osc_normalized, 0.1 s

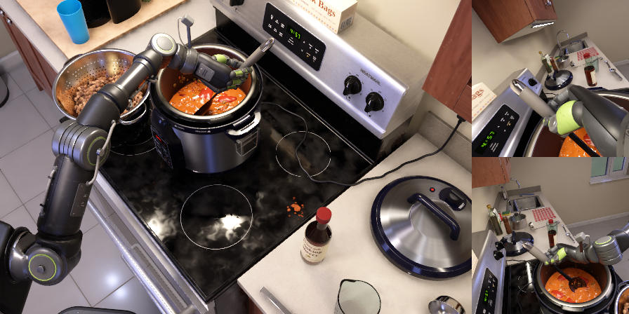R 587 -516 295, 66 -61 -45, -73 -66 -18, 10, tips 15 41 112, 24 69 114, 3 63 115, -12 61 110, -27 65 99. Camera -281 -598 1198, 55 7 -83, 9 -100 -2

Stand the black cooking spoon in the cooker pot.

[0.001, 0.006, -0.013, 0.017, -0.008, -0.012, 1.00, 0.000, 0.000, 0.000, 0.000, 0.000, 0.000, 0.000, 0.000, 0.000, 0.000, 0.000, 0.000, 0.000, 0.000, 0.000]
